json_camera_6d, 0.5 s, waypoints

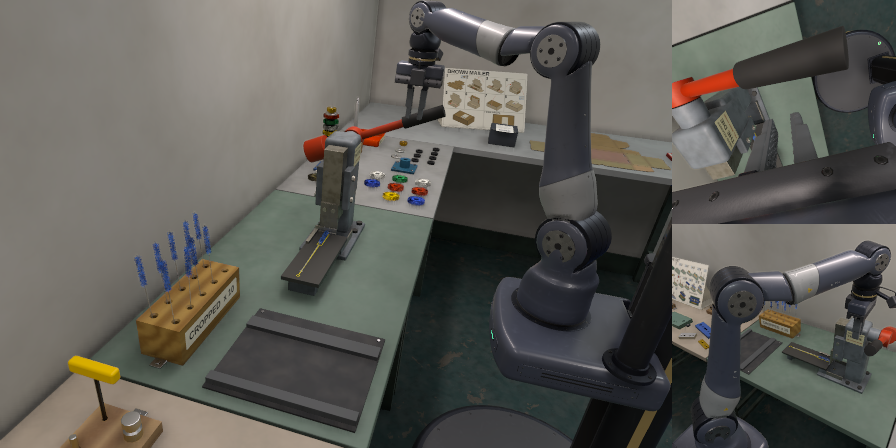R 196 -276 1221, -7 89 46, 95 20 -23, 18. Base. Camera 660, 6 -89 -46
{"arm": {"position": [0.196, -0.276, 1.221], "rotation": [0.292, -0.419, 0.859, 0.954, 0.195, -0.229], "gripper": 0.018}, "base": [0.000, 0.000, 0.000]}

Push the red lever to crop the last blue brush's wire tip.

{"arm": {"position": [0.231, -0.300, 1.265], "rotation": [0.286, -0.438, 0.852, 0.956, 0.189, -0.224], "gripper": 0.018}, "base": [0.000, 0.000, 0.000]}
